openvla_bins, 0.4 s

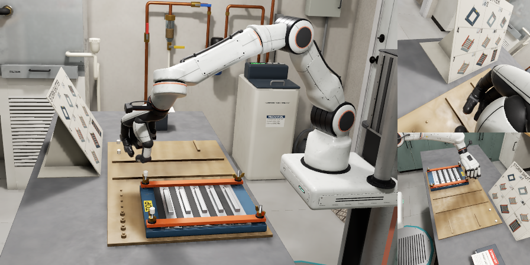R -186 80 1353, -6 94 33, -60 -30 75, 12, tips 25 43 155, 25 90 156, 9 61 105, -14 57 94, -30 56 85. Base. Camera 645, 5 -94 -34

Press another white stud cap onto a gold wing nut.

105 107 198 126 159 139 21 128 128 128 128 128 128 128 128 128 128 128 128 128 128 128 128 128 128
